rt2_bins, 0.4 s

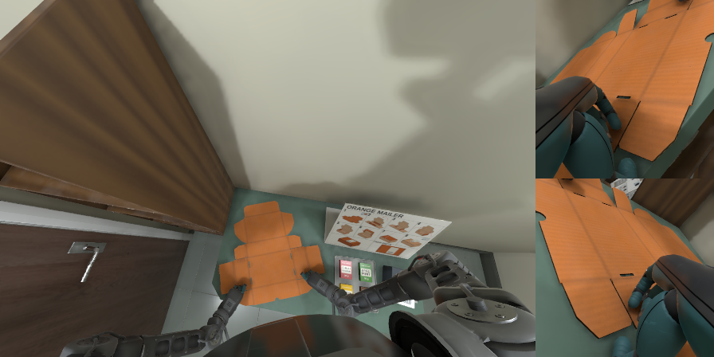R 31 -180 818, 8 8 -99, 76 64 11, 23, tips 16 21 105, 16 74 108, 6 43 74, -10 40 66. L 43 162 818, 8 -8 -99, -72 69 -12, 23, tips 16 -21 106, 16 -74 108, 6 -44 75, -10 -40 66. Base. Head -12 69. Camera 215 -12 1810, 35 -8 -93, -21 -98 0

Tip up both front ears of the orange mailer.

0 128 138 130 128 128 128 187 129 127 128 128 128 128 128 128 128 128 128 128 128 118 130 128 128 128 187 128 128 128 128 128 128 128 128 128 128 128 128 128 128 128 128 128
